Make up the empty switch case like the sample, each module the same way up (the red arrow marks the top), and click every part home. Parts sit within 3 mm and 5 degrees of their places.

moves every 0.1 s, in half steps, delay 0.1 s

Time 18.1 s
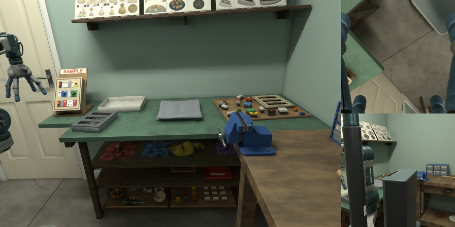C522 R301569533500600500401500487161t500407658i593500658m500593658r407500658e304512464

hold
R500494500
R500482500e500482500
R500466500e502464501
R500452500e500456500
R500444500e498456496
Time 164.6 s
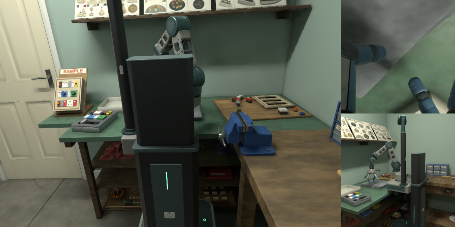C522 R486607590501600507403499523054t500464657i624500638m500536657r377500639e514495539

R628500491497564501500
R628500491497564501500
R628500491498564499500
R627500489498564499500
R628500487497564501500
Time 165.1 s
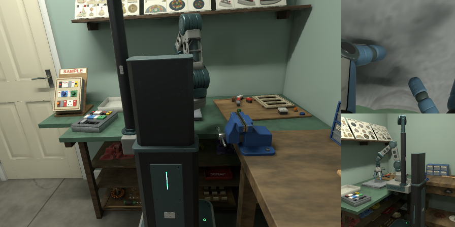C522 R517607588504600504430499571054t500464657i624500638m500536657r377500639e525494533

R629500485499564502500
R627500484500564500500e545506487
R625500480500564500500e546508490
R627500477500564500500e545508494
R626500474500564500500e545508494
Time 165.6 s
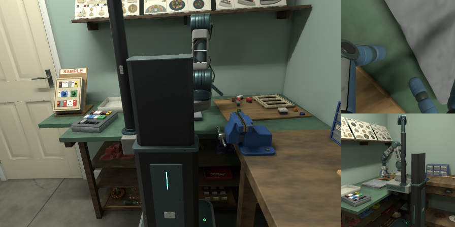C522 R556607583503600501490500599054t500464657i624500638m500536657r377500639e539496529

R626500472500564500500
R624500466500564500500
R623500463500564500500
R622500458502564501500
R620500454502564501500
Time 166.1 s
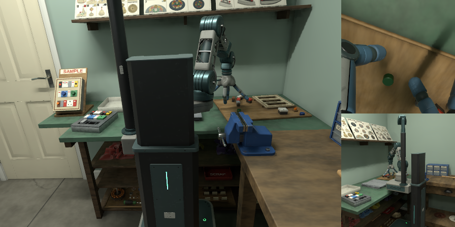C522 R590607574502600499549500587054t500464657i624500638m500536657r377500639e553499528

R618500449500564500500
R616500445500564500500
R615502442503564499500
R614502439503564499500
R612502440501562498500
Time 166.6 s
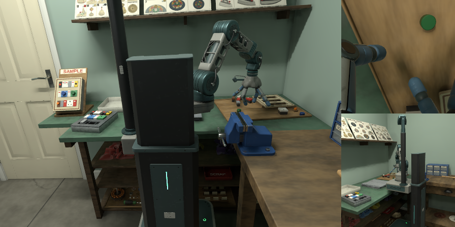C522 R622607558499600500590501543054t500464657i624500638m500536657r377500639e570506524

R608504445501560498500e563542479
R585518457501550498500
R551538472501534498500
R519540491501516498500
R504524500
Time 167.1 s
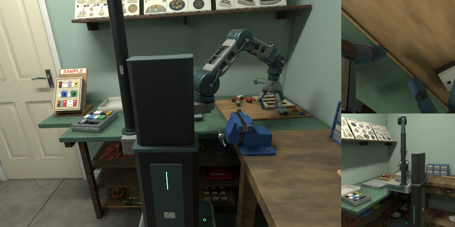C522 R640613549499600500600501505054t500464657i624500638m500536657r377500639e581515521

R500508500
hold
R499500502500500500500
R499500502
hold
R499504502
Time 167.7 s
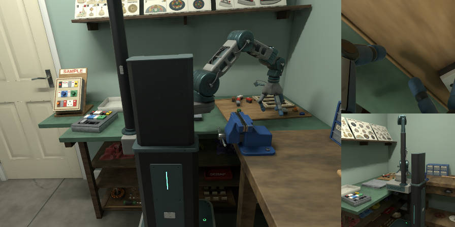C522 R641615549500600501600500505054t500464657i624500638m500536657r377500639e583516522

R500512500
R500524500498500499500
R498532499
R497536501
R500538500
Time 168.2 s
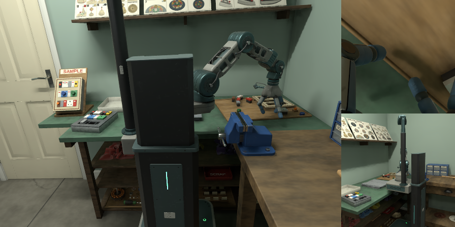C522 R640620549500600500600500505054t500464657i624500638m500536657r377500639e584519523

R501528491
R500514477
R500502465
R502500457500502500500
R501500454t500499500
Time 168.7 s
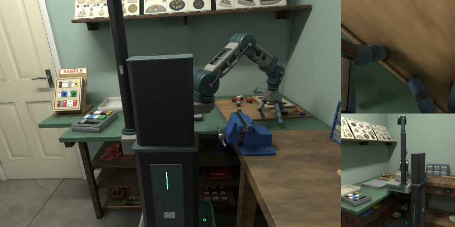C522 R640625545500600500600500505053t500464657i624500638m500536657r377500639e586519522

R502500453
R501500454
R502500453
R502500453
R502500453
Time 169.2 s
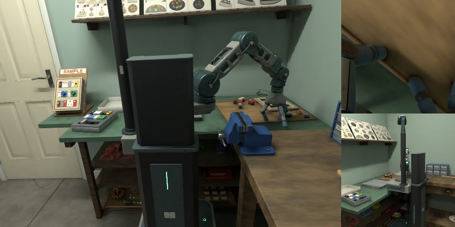C522 R641625534500600500600500505054t500464657i624500638m500536657r377500639e586517515

R501500454
R502500453m500501501
R501500454
R501500454
R500500461
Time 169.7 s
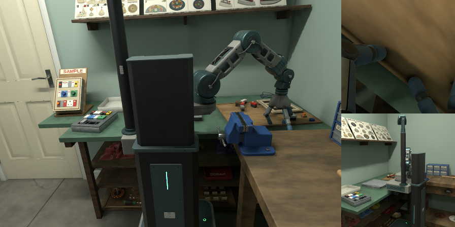C522 R641625523500600500600500505054t500464657i624500638m500536658r377500639e586516508

R499500474
R501496487
R500490496m500501500
R501470498
R499442502
